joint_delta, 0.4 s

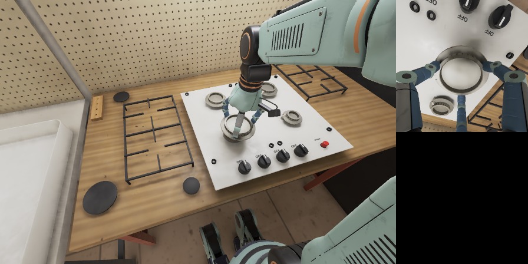R joints 8 -7 113 2 61 -92, 360 -46 939, 0 0 -100, 11 99 0, 85, tips 0 -53 146, 44 24 146, -43 23 146. Torso joints 109. Base. Head -17 53. Camera 62 187 1350, 58 -18 -79, -30 -96 0

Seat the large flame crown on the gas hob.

R500500499500502500485t500521497i469486492m529484492 B502501500
